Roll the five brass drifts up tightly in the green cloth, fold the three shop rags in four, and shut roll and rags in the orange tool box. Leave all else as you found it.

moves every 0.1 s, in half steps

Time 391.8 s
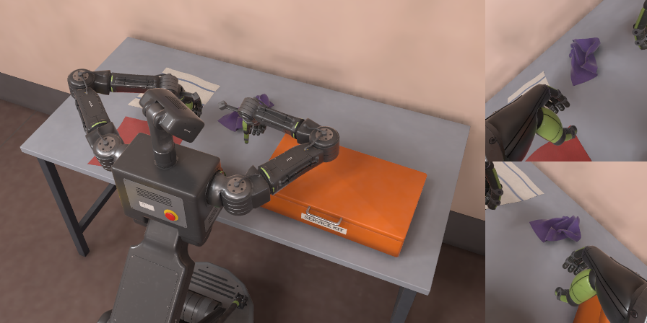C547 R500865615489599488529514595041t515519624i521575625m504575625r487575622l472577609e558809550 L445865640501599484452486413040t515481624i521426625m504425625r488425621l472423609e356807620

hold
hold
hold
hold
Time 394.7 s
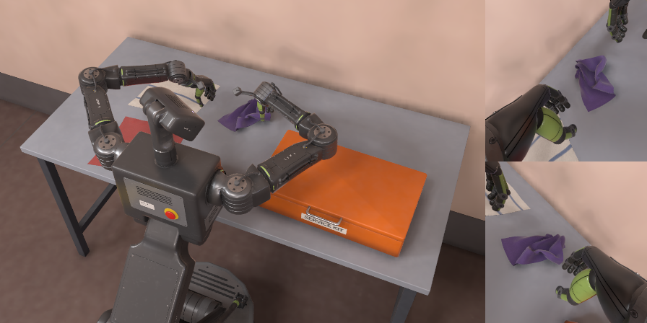C547 R514860639497600501519500598036t514521624i521572625m504572625r487573622l472575609e557809553 L457861661504600498433501425034t515478624i521429626m504428626r488428621l472426609e364808624

L525506503500522500500t500496499i500503499m500502499
L529510504500526500500t500501500i500499500m500501500
L532514503502528501500
L530516502502530501500e530508509
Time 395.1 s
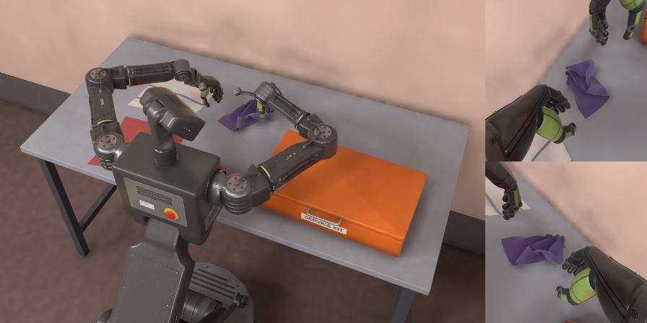C547 R514860639497600501519500598036t514521624i521572625m504572625r487573622l472575609e557809553 L463864662503600497420500440031t515476624i521430625m504430625r488429621l472427609e369810626

L528516502500530500500
L525518503501528498500
L526520501501528498500
L522524501502528501500
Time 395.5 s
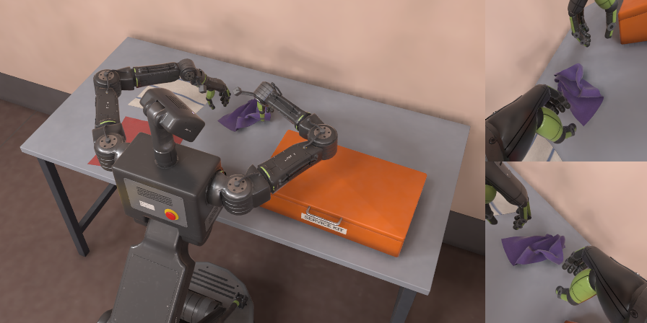C547 R514859639497600501519500598036t514521624i521572625m504572625r487573622l472575609e557810553 L469869663502600496409501459032t515477624i521430626m504430625r488429621l472427609e375814627

L522524501502528501500
L520526499501528498500
L518528498501526498500
L517530497500522500500
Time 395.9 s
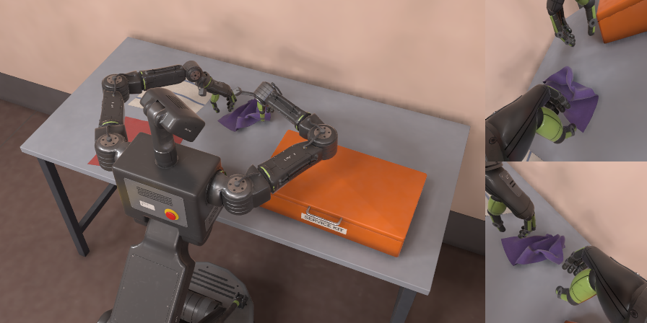C547 R514860639497600501519500598036t514521624i521572625m504572625r487573622l472575609e557810553 L473875663502600497403501478032t515477624i521430626m504430625r488429621l472427609e381820628

L514530498500516500500
L510528497500514500500
L507520497500510500500
L504514498500506500500
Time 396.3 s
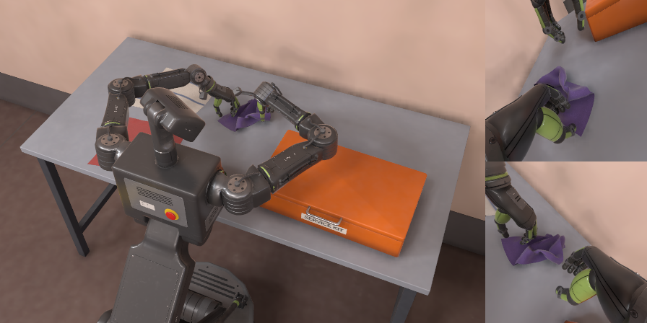C547 R514860639497600501519500598036t514521624i521572625m504572625r487573622l472575609e557810553 L476881663501600496401500487032t515477624i521430626m504430625r488429621l472427609e385824629

L501506498501504498500
hold
hold
hold
L498502499
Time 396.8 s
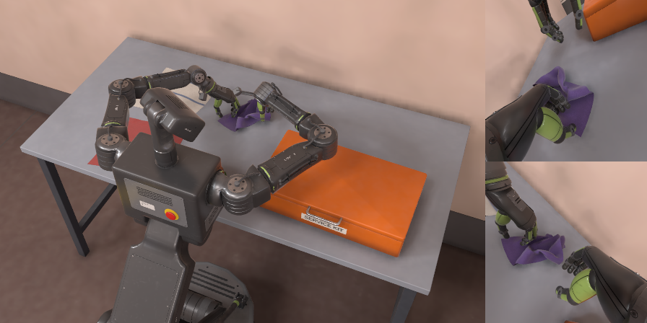C547 R514860638497600501519500598036t514521624i521572625m504572625r487573622l472575609e557810553 L476881663502600496401501488032t515477624i521430626m504430625r488429621l472427609e385825629

L498508499e504498501
L498512496
L498514496
L497514498
